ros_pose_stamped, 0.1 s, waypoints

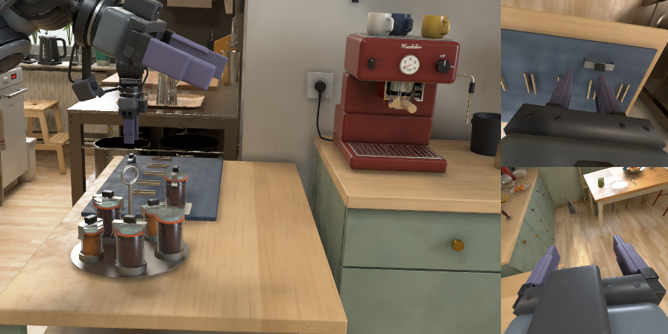R 526 -291 1227, 93 -9 -36, -10 -100 1, 94. L 249 676 909, 0 -1 -100, 6 100 -1, 40. Base. Camera 563 -953 1302, 2 96 -28, 100 -1 4
right_pose: {position: {x: 0.5263, y: -0.2908, z: 1.2268}, orientation: {x: 0.824, y: -0.039, z: 0.565, w: 0.030}}
right_gripper: {position: 0.0940}
left_pose: {position: {x: 0.2495, y: 0.6762, z: 0.9089}, orientation: {x: -0.032, y: -0.999, z: 0.004, w: 0.001}}
left_gripper: {position: 0.0398}
base: {forward: 0.0000, left: 0.0000, turn_left: 0.000}

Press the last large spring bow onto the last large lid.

right_pose: {position: {x: 0.5261, y: -0.2909, z: 1.2269}, orientation: {x: 0.824, y: -0.039, z: 0.565, w: 0.030}}
left_pose: {position: {x: 0.2437, y: 0.7025, z: 0.8884}, orientation: {x: -0.003, y: -1.000, z: 0.005, w: 0.001}}
base: {forward: 0.0001, left: 0.0001, turn_left: 0.000}
